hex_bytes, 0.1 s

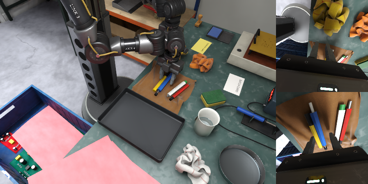R 137 695 618, -6 99 -8, 79 0 -61, 48. L 155 642 787, 0 100 0, 82 0 -57, 23. Base. Camera 741, 0 79 61, 100 0 0

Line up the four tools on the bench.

7FE8777EA8087FD83D8F9800800800800800800C9E800800800
